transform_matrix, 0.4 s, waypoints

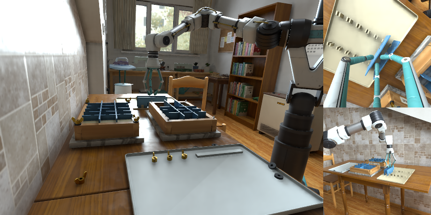R 232 -751 84, 0 0 -100, 71 71 0, 23, tips 0 -18 199, 15 9 199, -15 9 199. Base. Camera 1143 -177 288, -85 -47 -26, -49 87 5
matrix: -0.708 0.706 0.000 0.232 0.706 0.708 0.000 -0.751 0.000 0.000 -1.000 0.084; gripper: 0.023; thumb: 0.000 -0.018 0.199; index: 0.015 0.009 0.199; middle: -0.015 0.009 0.199
base: 0.000 0.000 0.000

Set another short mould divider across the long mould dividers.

matrix: -0.709 0.705 -0.001 0.232 0.705 0.709 0.000 -0.752 0.001 0.000 -1.000 0.064; thumb: 0.000 -0.019 0.199; middle: -0.016 0.009 0.199
